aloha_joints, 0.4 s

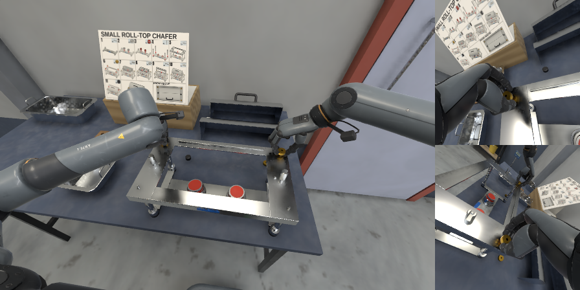R joints 70 80 -66 113 119 -55 -41, 532 -160 192, 1 2 -100, 15 99 2, 17, tips 17 31 123, 25 65 124, 6 64 124, -13 41 64. L joints 31 67 -34 129 39 -91 76, 549 248 188, -1 0 -100, -93 -36 1, 21, tips 17 -27 124, 25 -64 124, 6 -65 125, -13 -41 66. Torso joints 626. Base. Camera 133 8 603, 69 8 -72, 12 -99 0
[0.543, 1.173, -0.590, 2.249, 0.681, -1.589, 1.333, 0.22, 0.017, -0.027, 0.124, 0.025, -0.064, 0.124, 0.006, -0.065, 0.125, -0.013, -0.041, 0.066, 1.221, 1.389, -1.160, 1.972, 2.073, -0.958, -0.722, 0.18, 0.017, 0.031, 0.123, 0.025, 0.065, 0.124, 0.006, 0.064, 0.124, -0.013, 0.041, 0.064, 0.626, 0.000, 0.000, 0.000]

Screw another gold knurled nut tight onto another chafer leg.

[0.417, 1.319, -0.436, 2.228, 1.007, -1.174, 0.674, 0.01, 0.018, -0.045, 0.118, 0.025, -0.058, 0.122, 0.006, -0.057, 0.120, -0.013, -0.041, 0.062, 1.234, 1.518, -1.301, 2.248, 1.425, -0.714, 0.294, 0.01, 0.019, 0.051, 0.117, 0.024, 0.055, 0.121, 0.006, 0.055, 0.121, -0.013, 0.041, 0.059, 0.626, 0.000, 0.000, 0.000]
